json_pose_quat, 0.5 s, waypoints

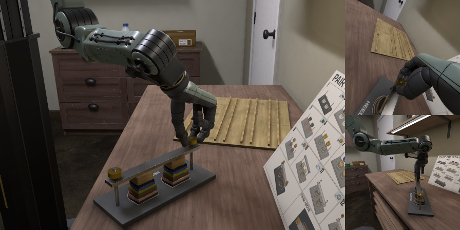R 562 -180 105, 0 0 -100, 52 85 0, 20, tips 19 36 148, 31 74 150, 8 76 149, -14 50 70. Base. Camera 737 -925 452, -27 90 -35, 96 28 -2
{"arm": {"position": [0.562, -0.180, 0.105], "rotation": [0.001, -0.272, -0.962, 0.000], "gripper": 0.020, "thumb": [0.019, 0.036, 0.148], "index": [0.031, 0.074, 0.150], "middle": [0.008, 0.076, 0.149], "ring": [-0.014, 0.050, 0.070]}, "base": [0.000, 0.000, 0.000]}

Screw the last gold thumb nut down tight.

{"arm": {"position": [0.563, -0.180, 0.106], "rotation": [-0.002, -0.616, -0.787, 0.000], "gripper": 0.006, "thumb": [0.021, 0.046, 0.145], "index": [0.030, 0.069, 0.148], "middle": [0.008, 0.072, 0.148], "ring": [-0.014, 0.051, 0.067]}}
